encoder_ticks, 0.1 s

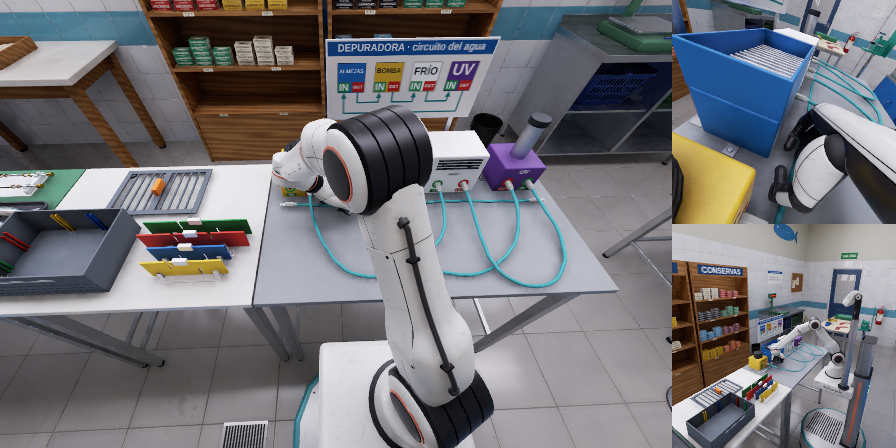R joints -27 32 102 -69 71 134, 652 119 4, 33 0 -94, 2 -100 1, 16, tips 24 40 154, 24 94 157, 9 62 105, -14 57 94, -30 56 84. Torso joints 478. Base. Head -2 52. Camera 17 155 688, 62 -2 -79, -3 -100 0
1736,2411,3203,1263,2857,3574,16,24,40,154,24,94,157,9,62,105,-14,57,94,-30,56,84,478,0,0,2048,2025,2639

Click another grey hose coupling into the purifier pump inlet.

1730,2401,3228,1262,2848,3594,16,24,40,154,24,93,157,9,62,106,-14,57,94,-30,56,84,478,0,0,2048,2026,2640
